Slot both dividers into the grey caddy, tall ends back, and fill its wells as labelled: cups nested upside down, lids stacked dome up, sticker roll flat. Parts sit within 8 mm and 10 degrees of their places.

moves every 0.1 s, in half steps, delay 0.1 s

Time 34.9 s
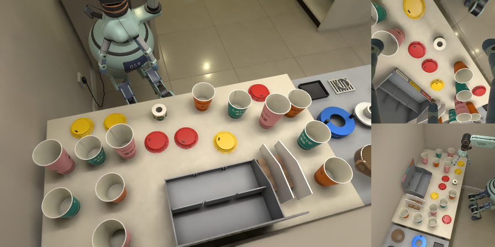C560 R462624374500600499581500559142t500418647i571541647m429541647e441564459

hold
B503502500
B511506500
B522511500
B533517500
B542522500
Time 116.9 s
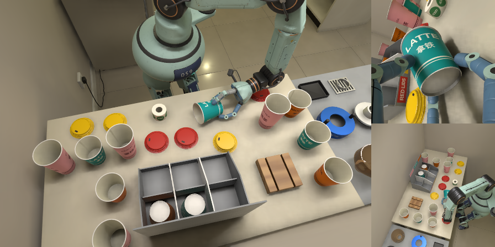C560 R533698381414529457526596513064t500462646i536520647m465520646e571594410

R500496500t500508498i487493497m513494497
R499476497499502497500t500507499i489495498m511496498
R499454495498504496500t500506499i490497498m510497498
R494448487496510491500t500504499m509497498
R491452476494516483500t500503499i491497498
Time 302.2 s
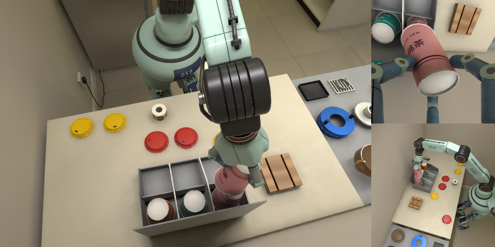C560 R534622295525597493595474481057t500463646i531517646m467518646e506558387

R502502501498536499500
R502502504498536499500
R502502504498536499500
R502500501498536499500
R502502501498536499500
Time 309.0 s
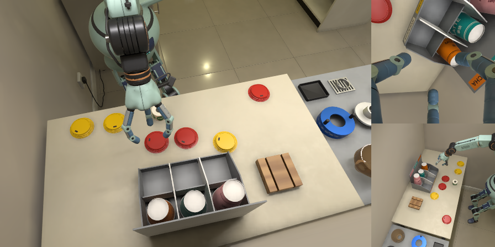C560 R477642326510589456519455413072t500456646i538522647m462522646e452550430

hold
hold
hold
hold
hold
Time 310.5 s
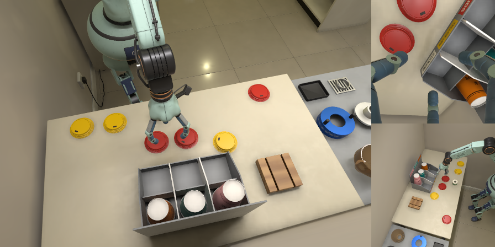C560 R491669337505598480523479405080t500452646i542524647m458524646e463563419

R541576536519498504500
R538574537519500504500
R535568535517500503500
R529556529514498504500
R521540520510498503500
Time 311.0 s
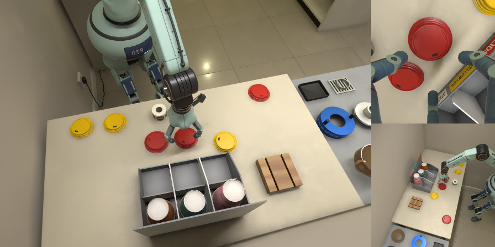C560 R502690348500600498525498403080t500452646i542524647m458524646e471575412

R510522511
hold
R500498500
hold
R500502500
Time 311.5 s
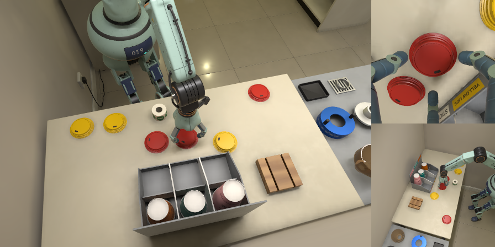C560 R503693350500600500525500403080t500452646i542524647m458524646e472577411

R500520500
R499538502
R500544504
R503538514
R511524537
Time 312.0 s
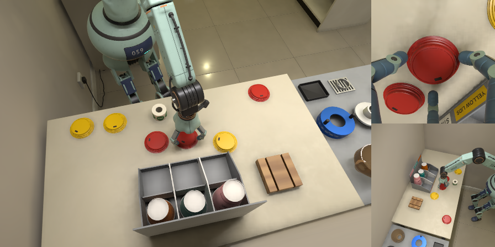C560 R503700350500600500525500403080t500452646i542524647m458524646e474581410

R517508561
R523500579
R525498587
R524500589
R526500590
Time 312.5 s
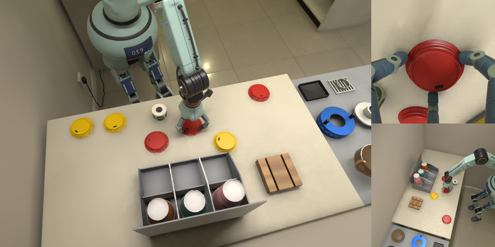C560 R510702372500600499525499403080t500452646i542524647m458524646e478573418

R525500587
R527498588
R525500587
R524500584
R520500572
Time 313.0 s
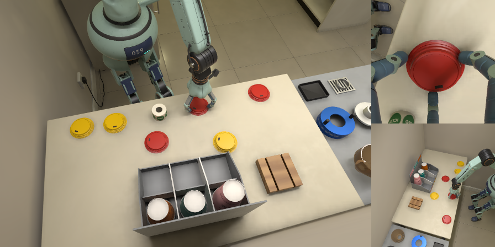C560 R516703393500600499525499403080t500452646i542524647m458524646e484566429

R516498556
R511500539
R508498526
R503490514
R502482504t500506500i495497500m505497500
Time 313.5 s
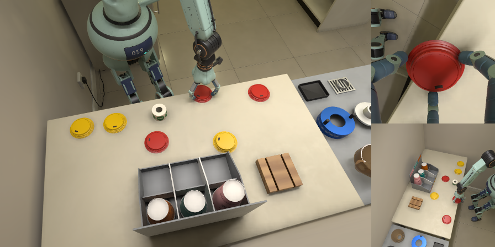C560 R520701405500600500525500403080t500452646i542524647m458524646e485564434

R499474502499500497500t500512500i490494500m510494500
R499470502498500492500t500512500i490494500m510494500
R500478507491498483500t500512500i489494500m510494500
R500490512486496477500m507496500
R498498515480496474500t500505499i492495498m508496498
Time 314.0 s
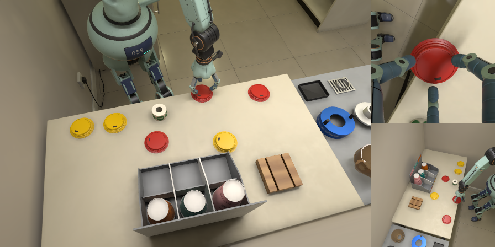C560 R520696406509599495526493404052t500467646i530517647m470517647e481558438

R499500518477496472500t500504500i496498500m504498500
R499502521474496473500t500504499i494496498m505497498
R499504521470498475500t500512496i485491494m514492494
R501506522467500481500t500502499i496498499m503498499
R505506524467502485500t500507498i491495497m509495497
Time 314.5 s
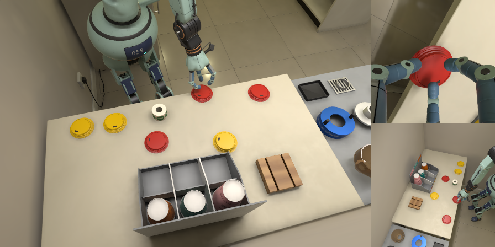C560 R521696411532591472524464410026t500477644i517510643m482510643e482556441

R506508525465506488500t500494503i508505504m493504504
R506508525465508493500
R506508522463510496500
R502508520463510499500
R496510519462510501500
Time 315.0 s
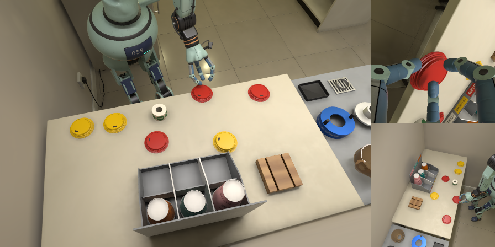C560 R522698416534574443515436425038t500472646i523514647m477514646e498565449

R490512517462510501500
R487514513462510501500
R487516511462510501500
R487518506463510499500
R486518501465508500500
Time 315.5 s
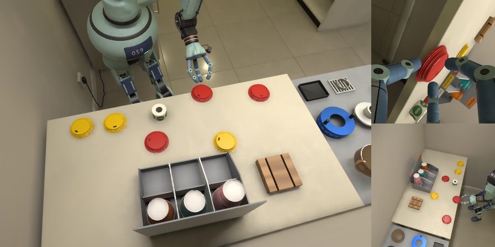C560 R519701419527551418510414450040t500472647i524514647m476514646e516586461

R488516497472506500500
R492512498479504499500
R497506498488504500500
hold
R500502500500500500500
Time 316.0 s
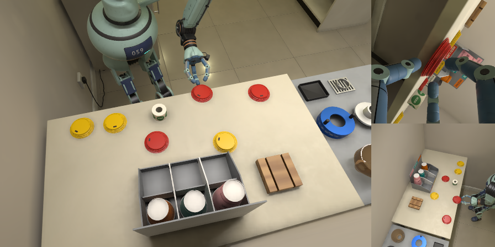C560 R516703419523534409509406467040t500472647i524514647m476514646e522598465

hold
R499500497
R504500481
R510502464
R512502461
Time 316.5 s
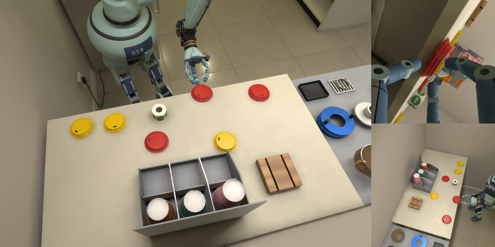C560 R517703416523534409509406467040t500472647i524514647m476514646e521598461

R507500469t500505500i495497500m504498500
R503498483
R501496494t500505500i495497500m504498500
R502496501t500505500i495497500m504498500
R500496500t500505500i495497500m504498500
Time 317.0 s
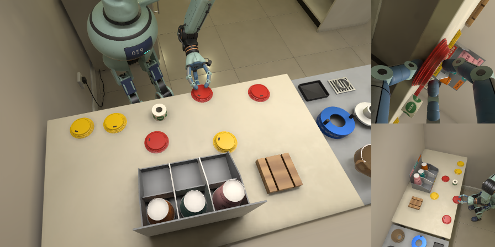C560 R518703410523534409509406467028t500478647i518511647m480512646e519596456

R500496500t500505500i495497500m504497500
R500496500t500505500i495497500m504497500
R500496500t500499500i495496499m504497500
R500496500t500499500i494496499m505497500
R500496500i494496499m505497500
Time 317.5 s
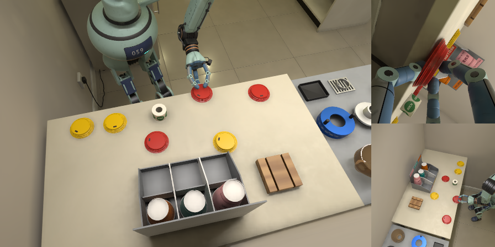C560 R518702410523534409509406467018t500480647i513508647m485509647e519595456

R500496500i495496499m505497499
Ri494496499m506496499
Ri494496499
Ri494496499m505496499
Ri495496499m505496499
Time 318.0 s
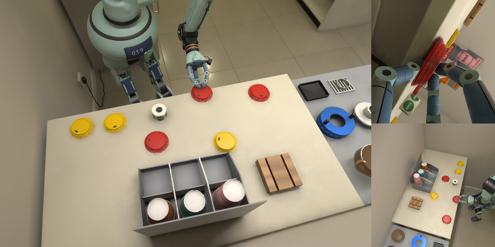C560 R518701410523534409509406467012t500479647i508506648m490506647e519595457

R500498500m505496499
R502480492t500505498i495495496m504497497
R504460481t500510496i490492493m509494494
R509450461505504503500t500513494i485490489m513492490
R515452444509506505500m513493491
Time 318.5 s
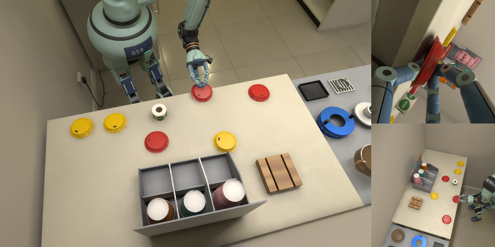C560 R519696408523535409509406466004t500483646i505503647m493503646e514585454

R520458423512508507500t500509496
R520464407516508508500i486492491
R521466398518508509500
R520468396516508508500
R518470396518506506500
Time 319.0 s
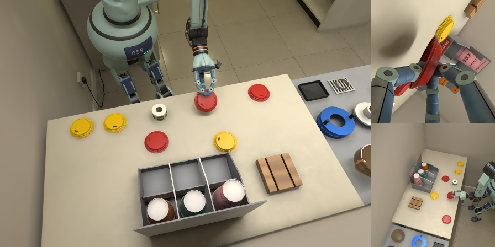C560 R524685384513548413512412454003t500484645i505502646m493503646e497569442

R517470398518504506500
R513472396517502503500
R511472395517500503500
R509474396515500502500
R506474396514498499500
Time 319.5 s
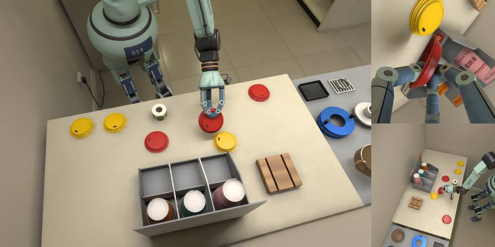C560 R527678356508561421514421440003t500484646i505502646m493502646e486565433

R502478396512496496500
R500482402510494494500
R500488418508494495500
R503492441503494495500
R501498470502496497500
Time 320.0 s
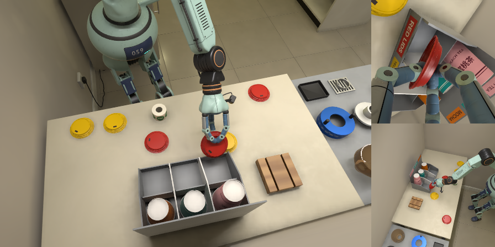C560 R527673331513568428514427433003t500484646i505502646m493502646e480569423

hold
hold
R500500500
R500502496
R503510483
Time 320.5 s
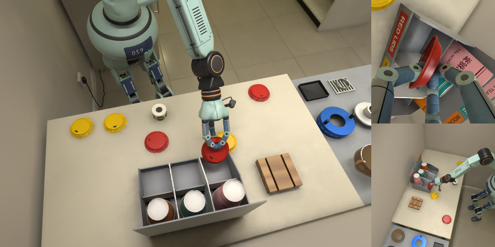C560 R528673328515568429514427433003t500484646i505502646m493502646e480570422

R507522472503502499500
R511534462
R510538460
R509540461
R507536465
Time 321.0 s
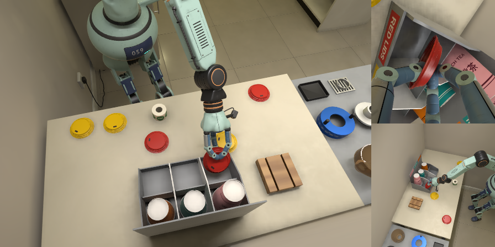C560 R530681320515569430513428432003t500484646i505502646m493502646e483580416

R506530471
R506522478500500500500t500507497i489494493m510495494
R505512487t500502499i496498498m503498498
Rt500499500i501501500m499501500
R500500500t500497500i503502500m497502500
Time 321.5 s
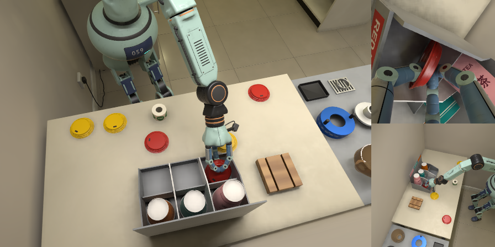C560 R531687314514570430513428432005t500483646i505503647m492503646e484587412

Rt500495500i504502500m496502500
Rt500488500i514508500m488507500
Rt500492501m489507501
Rt500498501
Rt500504500i505503500
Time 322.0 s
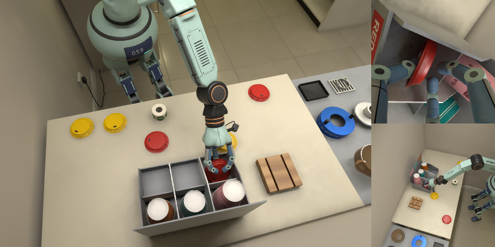C560 R531687314514570430513428432029t500472646i517510646m482510646e484587412

Rm498502500
Rt500502500m499501500
hold
hold
R494502515
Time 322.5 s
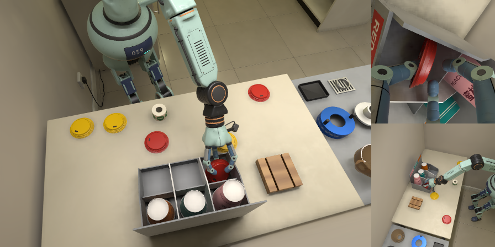C560 R531687314514569430513428432031t500476647i520512647m479512647e484587412

R489504531
R489504542
R488502551501500498500t500494500i505503500m495503500
R494500557507496497500t500482500i515509500m485509500
R504498560512492491500t500476500i521512500m480512500
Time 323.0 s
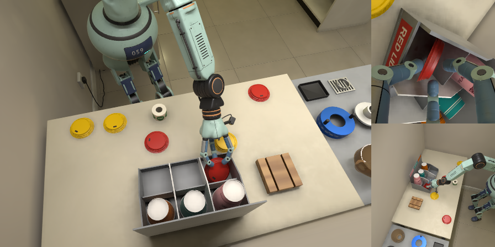C560 R529688326517570431513429431044t500469647i526515647m474515647e483580416

R520498572520490486500
R534500583528488484500
R545504588531488483500
R551508586533488485500i501501500
R543512572529490487500
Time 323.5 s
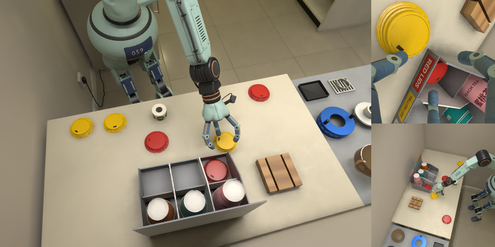C560 R537688345532580448512443419080t500451647i542524647m459524647e482572422

R537510559526492492500
R535508551522492494500
R542510558525492494500
R554512574531492495500
R565510583533492499500
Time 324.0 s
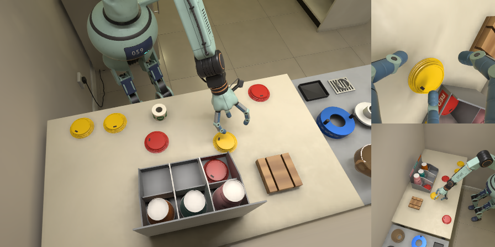C560 R549692363541586471515462409080t500451647i542524647m459524647e485572424

R565508583533490503500
R564506580529490510500
R562502572525492517500
R563498570518496525500
R563496570512498531500
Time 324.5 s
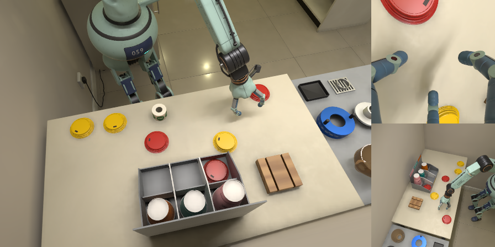C560 R566693385534594498524489403080t500451647i542524647m459524647e496578430

R559496568506498534500
R556496566502500536500
R547498558498502531500
R535498547497502524500
R519498530498502515500
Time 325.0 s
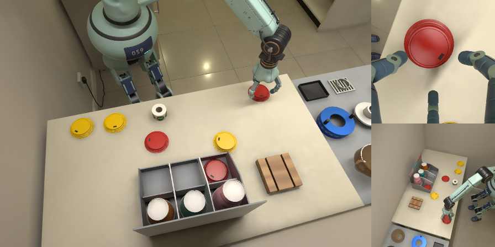C560 R580693403504600500525499403080t500451647i542524647m459524647e510591439

R506500513499500506500
hold
R501500498
hold
hold
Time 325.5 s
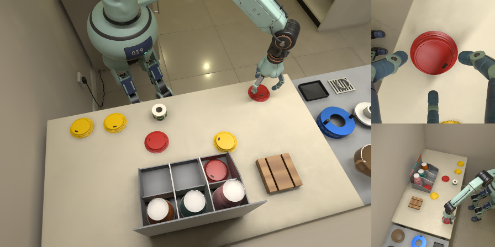C560 R582692405500600500525500403080t500451647i542524647m459524647e511592440

R500514500
R502534501
R507544504
R512542512
R520530533
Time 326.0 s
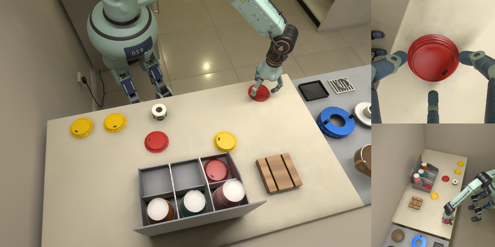C560 R583699406500600500525500403080t500451647i542524647m459524647e513598440

R533514557
R539504567
R535500563
R527498549
R520500533
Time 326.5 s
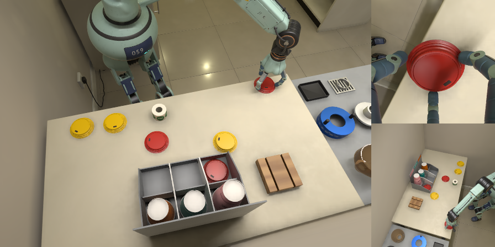C560 R592702422500600500525500403080t500451647i542524647m459524647e518601448

R512494519
R505484508t500501500i499499500m501499500
R501474503497500501500t500512500i490494500m510494500
R501470503493500500500
R501476510486502501500t500512500i490494500m510494500
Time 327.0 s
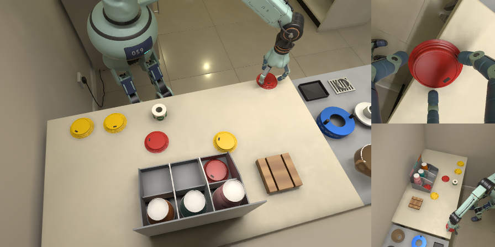C560 R593698424500600498525498403069t500458647i537521647m463521647e518599450

R504488516475502499500t500512500i489494500m511494500
R505500524466502498500t500504499i495497499m505497499
R503502525462500498500t500511496i486492495m514492495
R502504527462500498500t500504499i496498499m504498499
R502506527461500495500t500510497i489493496m511493496
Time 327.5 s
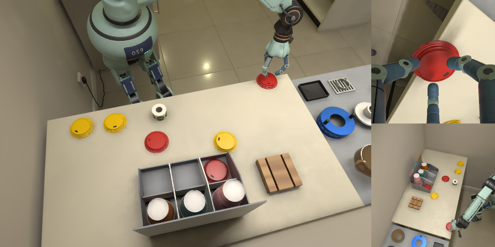C560 R594696429501596472523472407036t500473645i522513644m478513644e520593461

R500508528462500494500t500496502i504502502m496502502
R498508527463500492500t500503500i495497499m506497499
R495510525461498491500t500496502i506503503m494504503
R493512524461498491500
R492512521462498489500i505503502
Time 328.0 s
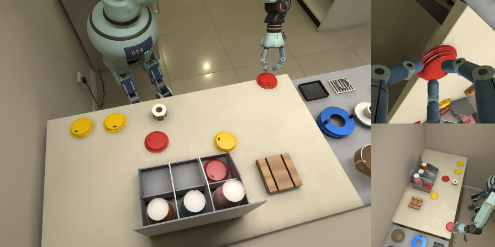C560 R594698435507578438520438424035t500474646i522512646m478513646e522594473

R491512518462498489500
R489514514462496489500
R488516509463496487500
R488516504464494486500
R487516502464494486500
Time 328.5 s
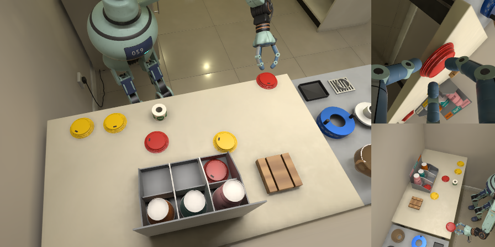C560 R592701438516554418515416448039t500473646i524514647m476514647e525603482

R490512501470494487500
R492510498478496489500
R495506497485496494500
hold
hold
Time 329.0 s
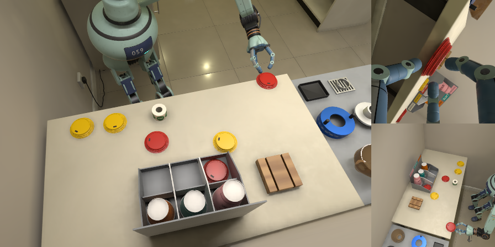C560 R590703437524534409509406467039t500473646i524514647m476514647e526610485

R501500498
R504502481
R508502463
R510502460
R508500467t500504500i496498500m504497500
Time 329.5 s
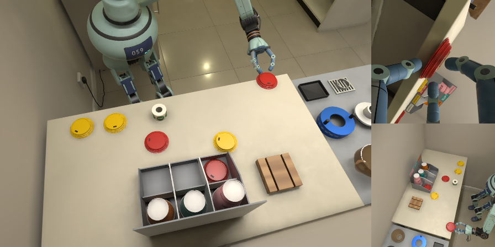C560 R591703431523534409509406467039t500473646i524514647m476514647e527611481

R503498483
R501496494t500504500i496498500m504497500
R502494501t500504500i496498500m504498500
Rt500504500i496498500m504498500
R500496500t500504500i496498500m504498500
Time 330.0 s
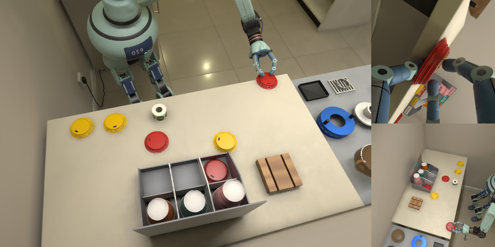C560 R592702429524534409509406467026t500479646i519511647m482511647e527610480

R500496500t500504501i496497500m504498500
R500496500t500504500i496497500m505497500
R499496502t500499500i495497500m505497500
R500496500t500499500i495497500m505497500
R500496500i494497499m506496499
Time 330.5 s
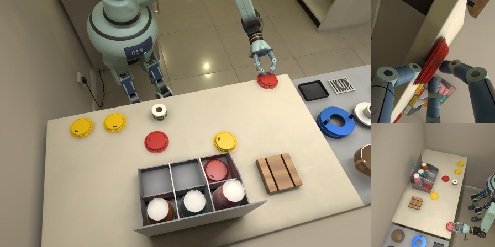C560 R592701429524534409509406467018t500480647i513508647m487508647e526609480

Ri494496499m506496499
Ri495496499m506496499
Ri495497499m505496499
Ri495496499m506496499
R499498497t500502499i495496499
